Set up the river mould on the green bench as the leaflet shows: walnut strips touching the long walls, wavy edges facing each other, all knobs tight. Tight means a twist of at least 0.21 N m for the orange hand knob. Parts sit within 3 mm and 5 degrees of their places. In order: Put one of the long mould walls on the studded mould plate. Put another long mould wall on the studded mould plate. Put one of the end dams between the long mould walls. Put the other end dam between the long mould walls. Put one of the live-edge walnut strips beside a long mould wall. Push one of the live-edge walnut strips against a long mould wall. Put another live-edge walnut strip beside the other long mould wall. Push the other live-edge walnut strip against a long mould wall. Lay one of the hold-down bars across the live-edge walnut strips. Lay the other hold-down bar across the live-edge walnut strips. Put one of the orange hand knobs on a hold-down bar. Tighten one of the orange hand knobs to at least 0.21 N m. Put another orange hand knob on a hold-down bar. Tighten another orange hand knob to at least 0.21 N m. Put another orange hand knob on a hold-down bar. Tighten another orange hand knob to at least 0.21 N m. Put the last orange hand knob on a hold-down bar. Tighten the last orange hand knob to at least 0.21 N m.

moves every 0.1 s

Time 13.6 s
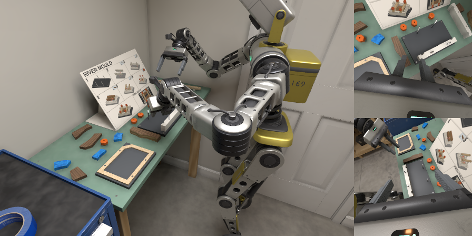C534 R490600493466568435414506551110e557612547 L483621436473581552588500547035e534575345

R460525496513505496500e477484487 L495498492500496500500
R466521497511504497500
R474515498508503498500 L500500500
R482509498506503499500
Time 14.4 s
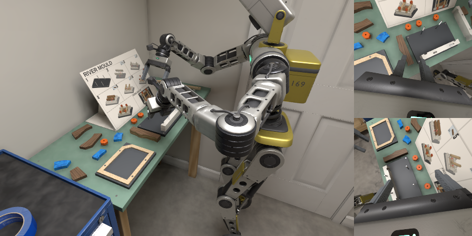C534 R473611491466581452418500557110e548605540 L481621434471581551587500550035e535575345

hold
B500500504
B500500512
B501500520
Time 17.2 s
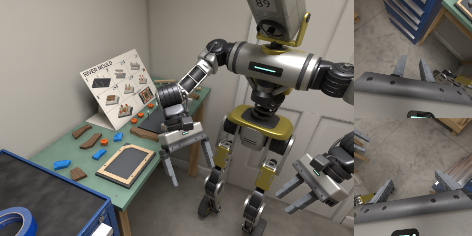C534 R516611344532581451417500445110e498604434 L572621331442581492485500599035e674575347

B501500527
R499500501500501500500 B500500518
B500500510
L499500501 B502500504
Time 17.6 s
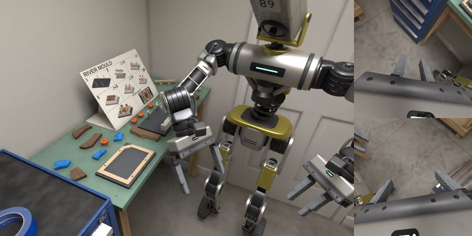C534 R521611340534581452419500441110e499605428 L578621330442581489480500598035e680575351

R499500500 B511500500
B523500499
B536500500
B547500501
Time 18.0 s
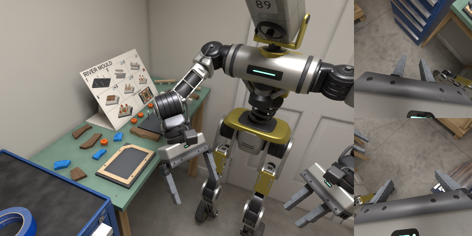C534 R514610331534581452419500441110e494605420 L571621321442581489481500598035e675575344

B555500501
B560500500
B561500500
B559500500
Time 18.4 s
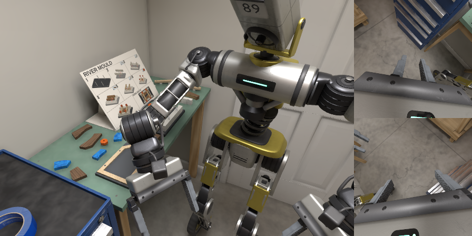C534 R499611309534581453419500441110e479605399 L556621299442581489480500598035e660575322

L500500500 B553500500
B545500500
B535500500
B523500500
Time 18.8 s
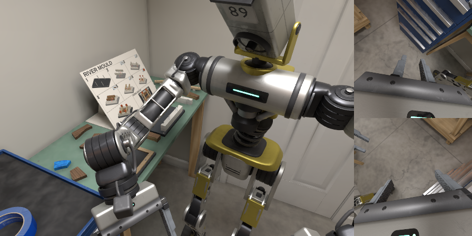C534 R489611293535581453419500441110e468605381 L545621283443581489481500598035e649575305

B510500500
B501500497
B498500491
B499500484
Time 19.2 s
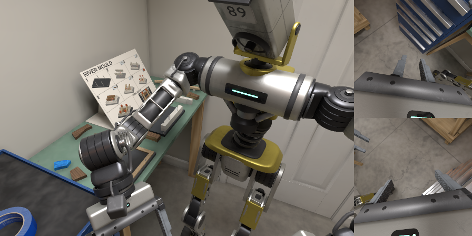C534 R486610294533581452418500443110e466605381 L543621283442581490482500598035e646575302

B500500476
R499501500 L499500500 B501500469
B501500463
R499500501 L499500500500501500500 B501500457
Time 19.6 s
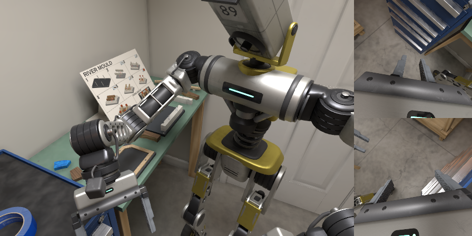C534 R475611302528581449413500451110e464605390 L530621286441581496493500600035e636575295

B500500451
B500500445
B500500440
B500500436
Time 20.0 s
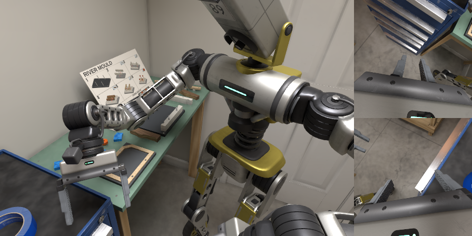C534 R459611320519581444405500467110e463605407 L510621294442581507511500599035e617575285

B500500432
B500500427
B500500424
R499500501 L499500501 B500500422
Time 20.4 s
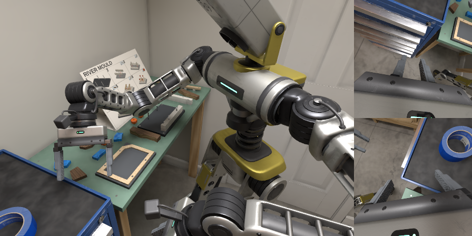C534 R442611346506581442401500489110e466605429 L486621309445581520533500594035e589575276

B500500420
B500500418
B500500417
B500500417
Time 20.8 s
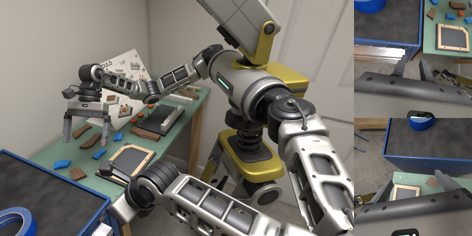C534 R431611379491581442401500515110e475605453 L464621332451581533556500583035e556575275

B500500418
B500500419
B500500421
B500500423
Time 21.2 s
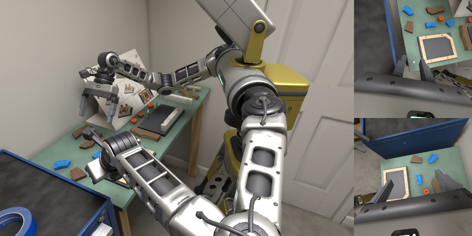C534 R429611413477581446408500539110e490605474 L449621359461581544574500567035e524575281

B500500425
B500500429
R500500499 B500500433
B500500438
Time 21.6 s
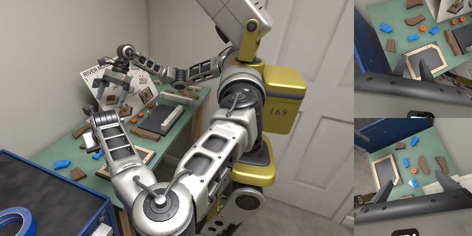C534 R434611442466581452418500558110e507605489 L442621385471581551587500549035e498575293

L500499499 B500500442
B500500448
B500500453
B500500460
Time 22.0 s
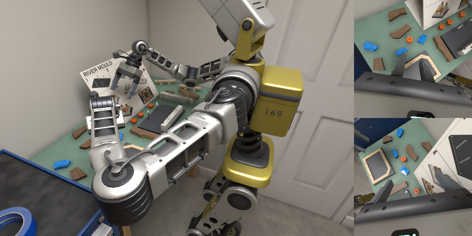C534 R441611462459581458428500570110e522605497 L441621404480581555594500535035e480575306

B500500466
R500500499 L500500499 B500500473
B500500479
B500500486
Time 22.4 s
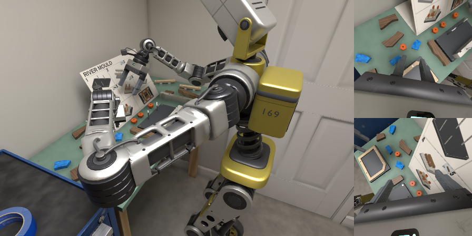C534 R446611471456581461434500575110e530605501 L441621414484581556596500528035e472575313

R499500499 L500501499
hold
L500500499
hold
hold
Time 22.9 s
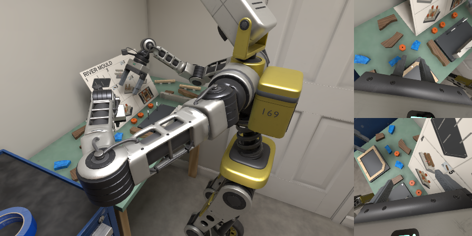C534 R446611472456581461434500575110e531605501 L441621414484581556596500528035e471575314

hold
R503502504500508500492
R506504509500517500477
R510507514500526500500
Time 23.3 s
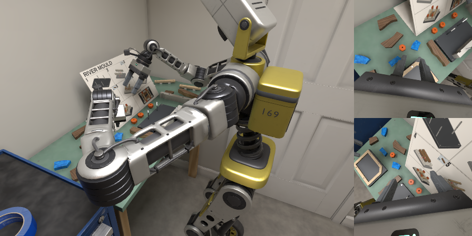C534 R448612474450581470448500586087e533607502 L441621414484581556596500527035e471575314

R513508518500533499485
R515509520500536499500e516517499
R516509520500537500484e515508506
R518510521500538499500e515494518
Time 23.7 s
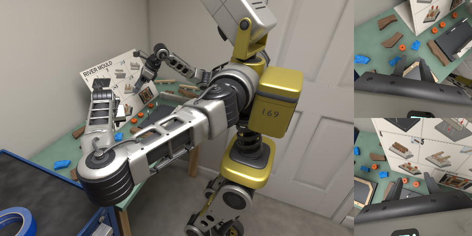C534 R454616483442581501501500600056e540612504 L441621414484581557596500527035e471575314

R520510523500538499485e513485523
R525512527500536499500e515484524
R531514530500532499500e519485524
R535515532499521499500e530484527
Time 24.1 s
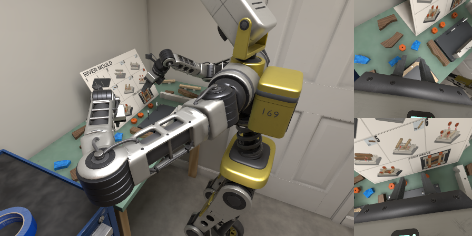C534 R466621496450582529549500587041e547606514 L441621414484581557596500528035e471575314

R536517532499508499500e542489526
R536517532499500499500
R536517531499497499497
R536516531500496499500
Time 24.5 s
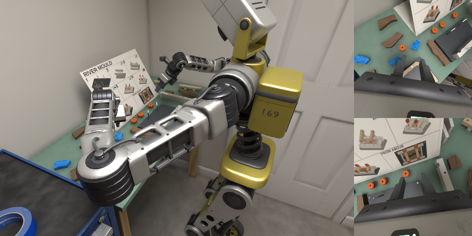C534 R482629510451583528550500587038e568602525 L441621414484581557596500527035e471575314

R536516531500496499500
R535517530499496499500
R534517529499496499500
R530516526500497499500
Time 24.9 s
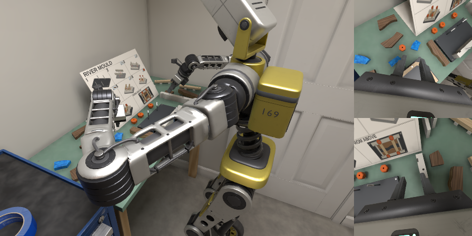C534 R497636524451584525545500590038e591595529 L441621414484581557596500527035e471575314

R523516521500498500500
R513515513500499500500
R506514505
R502510501
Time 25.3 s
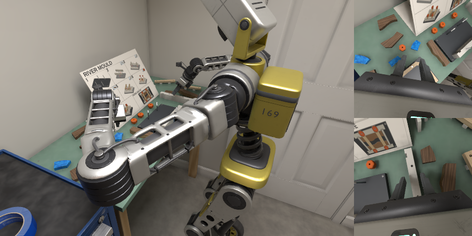C534 R502642529451584524543500590038e599590529 L441621414484581556596500528035e471575314

R500505500
hold
hold
hold
R500501500500499500500
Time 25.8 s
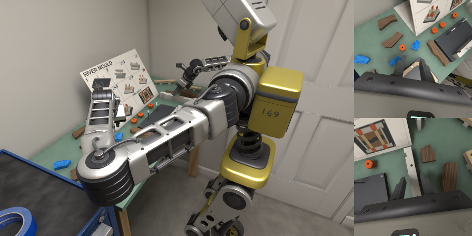C534 R501643528451584524543500590038e599591529 L441621414484581556596500528035e471575314

R500503500
R500505500500500500497
R500506499
R500506499
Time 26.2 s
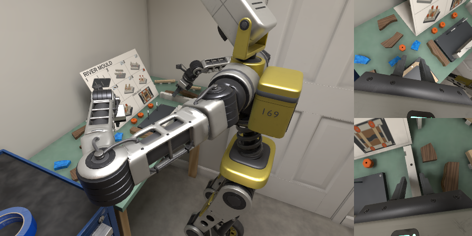C534 R501645528451584524543500590035e599591528 L441621414484581556596500527035e471575314

R500505500
R500505500
R500506500
R500506500
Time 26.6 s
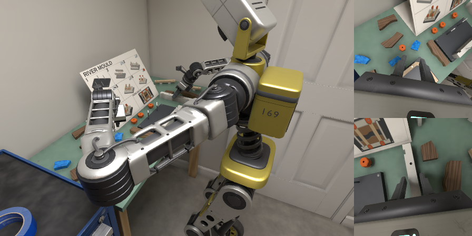C534 R501648528451584524543500590035e599592528 L441621414484581556596500528035e471575314

R500505500
R500505500
R500506500
R500506500500500500497
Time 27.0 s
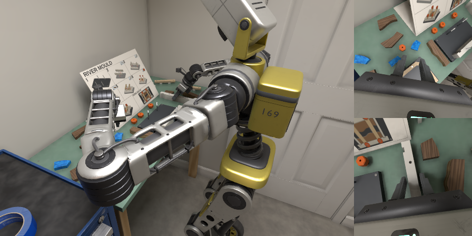C534 R501650528451584524543500590033e599593528 L441621414484581556596500528035e471575314

R500505500
R500504500
hold
hold
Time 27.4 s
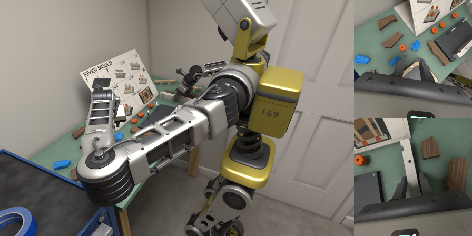C534 R501652528450584524543500590032e599594528 L441621414484581556596500528035e471575314

R500500500500500500468
hold
hold
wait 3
R500487500
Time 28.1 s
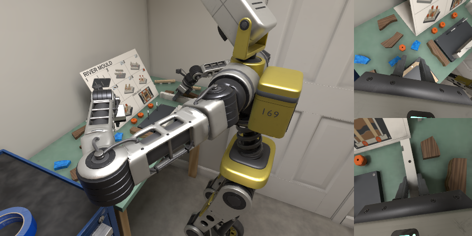C534 R502651528451584523543500590022e599594528 L441621414484581556596500528035e471575314

R499474498500498500500
R492467489500489500500
R485468479500480500500
R480476472500474500500
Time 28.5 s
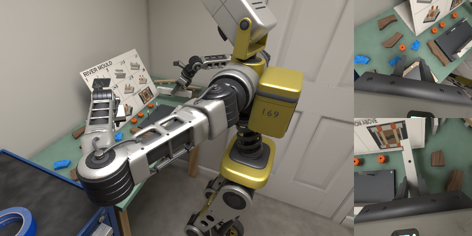C534 R497638522447584513523499597022e598590529 L441621414484581556596500528035e471575314

R477486468499470500500
R477490467499469500500
R478490467500468500500
R479491467500468500500
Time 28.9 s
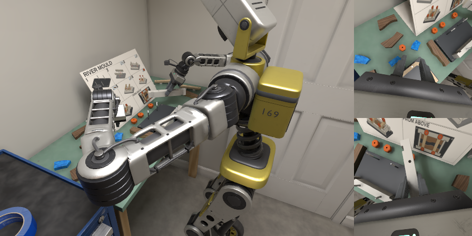C534 R488633507448584486475500597022e588594530 L441621414484581556596500528035e471575314

R479491467500468501500
R480491467500468501500
R481491467500469500500
R481491467500469500500
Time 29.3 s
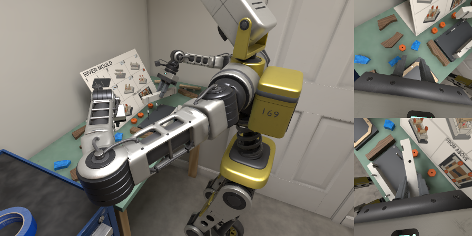C534 R479630492460584463433501574022e573598528 L441621414484581556596500528035e471575314

R482491469500469500500
R484495473500472501500
R487500477500478501500
R492508486500487500500
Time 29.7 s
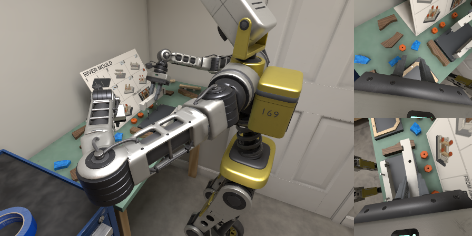C534 R473629481476584450410500544022e556599523 L441621414484581556596500528035e471575314

R497513495501495500500
R500511499
R500505501
hold
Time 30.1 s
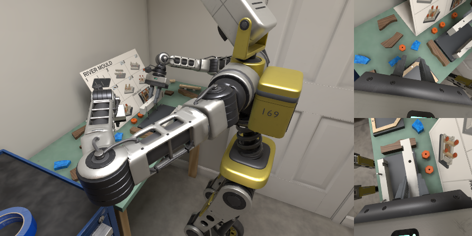C534 R473632480477584451409500542022e555600522 L441621414484581556596500527035e471575314

R500500500
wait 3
R500500500500499500500
R500502499
R500504499
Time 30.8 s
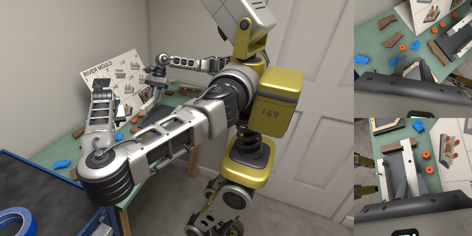C534 R473633480478584451409500541022e554600522 L441621414484581556596500528035e471575314

R500504499
R500504500
R500504500
R500504500
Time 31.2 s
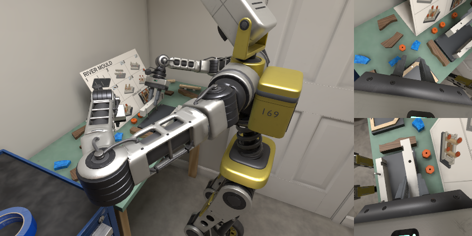C534 R473635480478584451409500541022e555601521 L441621414484581556596500528035e471575314

R500504500
hold
R500501500
hold
hold
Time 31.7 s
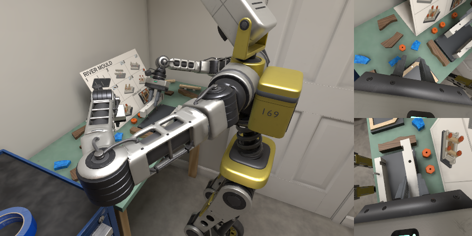C534 R473636480478584451409500541022e555601521 L441621414484581556596500528035e471575314

hold
R500507500
R500515500
R500520500
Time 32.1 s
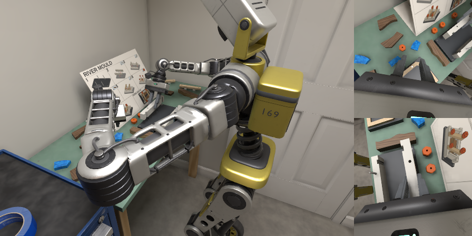C534 R473641480478584451409500541022e555603521 L441621414484581556596500528035e471575314

R500520500
R500517500
R500514500
R500508500
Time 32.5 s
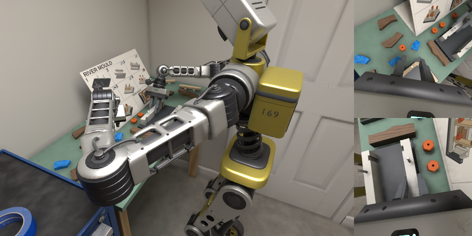C534 R473648480478584450409500541022e556605519 L441621414484581556596500528035e471575314

R500503500
R500501500
hold
R500501500500500500513
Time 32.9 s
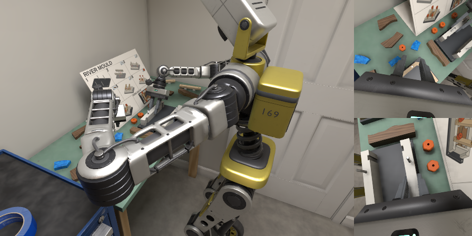C534 R473648480477584450409500541022e556606519 L441621414484581556596500528035e471575314

hold
hold
hold
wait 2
R500488500
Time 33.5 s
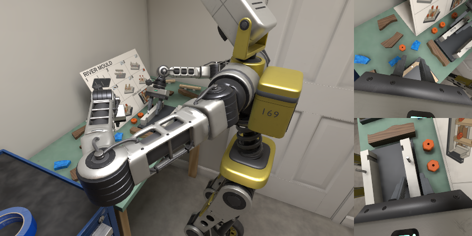C534 R473648480477584450409500541035e556606519 L441621414484581556596500528035e471575314

R501477502
R505472515500505499500
R511474529499510499497
R516484541498513499500
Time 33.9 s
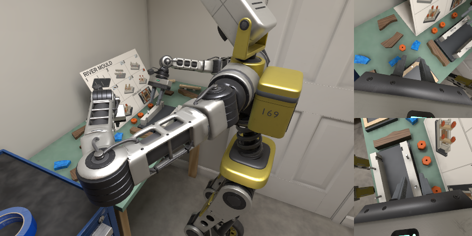C534 R476636489473583452413501550032e560601523 L441621414484581557596500527035e471575314

R517494546498516499500
R517499549498517499500
R517501550498517499500
R516501551498518499500
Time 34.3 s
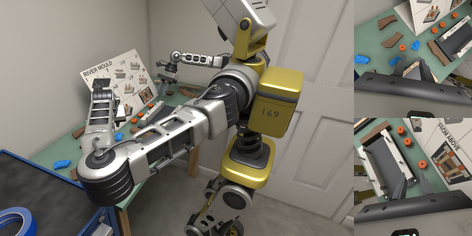C534 R483636511463583458429504571032e573597528 L441621414484581557596500527035e471575314

R514501551498519499500
R512501552498521499500
R509501553498522499500
R504501554497523500500
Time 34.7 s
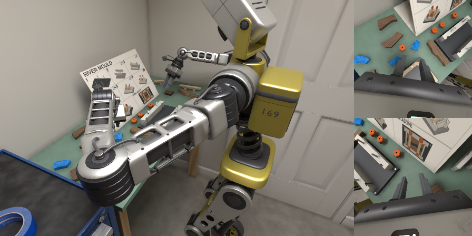C534 R487636534452582469456508589032e582594530 L441621414484581557596500528035e471575314

R498501554497525500500
R491501553497528500500
R482501550498529501500
R473501545498530501500
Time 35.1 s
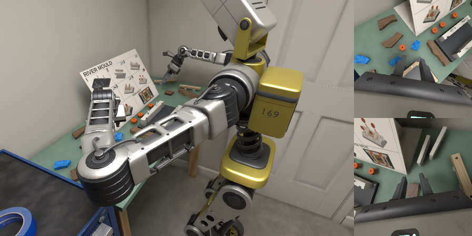C534 R481637557442580488496513599032e578594530 L441621414484581556596500528035e471575314

R465501540497530501500
R459500535498529502500
R456500530499528502500
R458500524499525502500
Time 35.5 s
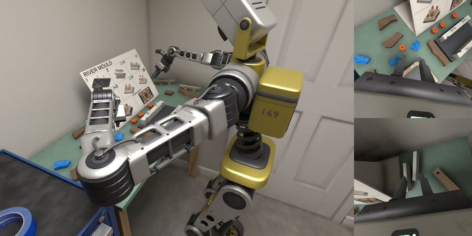C534 R463637571439579510537518591032e560593527 L441621414484581556596500528035e471575314

R464502517499521502500
R475505511500514501500
R486507506501507501500
R494505502501503501500
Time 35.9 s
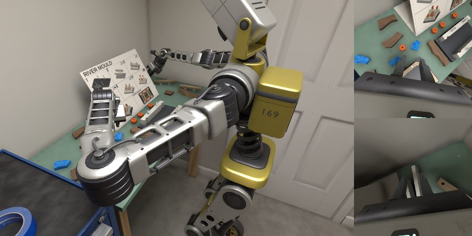C534 R454640575441578520553519583032e544590521 L441621414484581556596500528035e471575314

R497503500
hold
hold
hold
hold
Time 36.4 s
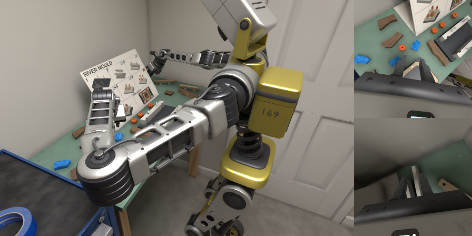C534 R454640575440578520553519583032e544591520 L441621414484581556596500527035e471575314

R500501500500500500497
R500503500500500500497
R500505500
R500506499
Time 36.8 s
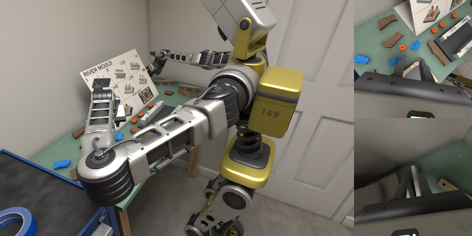C534 R454641575440578520553519582029e543591520 L441621414484581556596500528035e471575314

R500505499
R500505500
R500505500
R500505500
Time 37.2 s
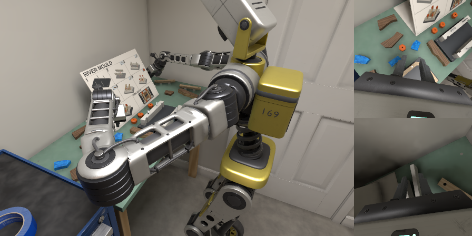C534 R454644575440578520553519583029e543592519 L441621414484581556596500528035e471575314

R500505500
R500505500
R500505500500500500497
R500505500
